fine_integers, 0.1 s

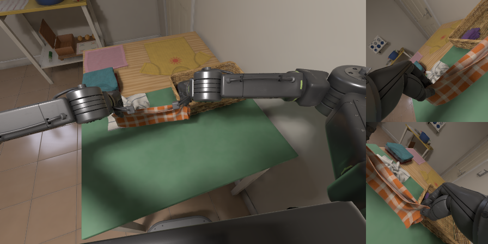R 506 -66 979, 10 2 -99, 97 23 10, 0, tips 12 31 104, 19 40 105, 3 39 106, -11 38 102, -23 40 92. L 493 151 979, 11 -1 -99, -99 -2 -11, 0, tips 12 -26 104, 17 -38 104, 3 -39 105, -10 -38 102, -23 -39 92. Base. Head -8 55. Camera 118 -5 1413, 57 -8 -82, -14 -99 0
50648,-6597,97896,19021,24089,1186,0,1221,3132,10427,1876,3989,10481,256,3903,10605,-1073,3805,10231,-2321,3969,9157,49299,15055,97856,-21971,21441,-1255,35,1246,-2557,10449,1700,-3848,10422,252,-3856,10542,-1036,-3846,10234,-2294,-3947,9201,0,0,0,-1388,9586

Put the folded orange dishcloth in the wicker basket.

51270,-6915,97523,19071,24153,1167,0,1323,4030,10130,1675,3251,10198,342,3504,10403,-1073,3799,10231,-2276,3936,9122,49935,14749,97574,-21987,21457,-1132,0,1380,-3647,10154,1656,-3300,10212,333,-3524,10351,-1033,-3891,10230,-2289,-3943,9201,3160,-766,-745,-1384,9581
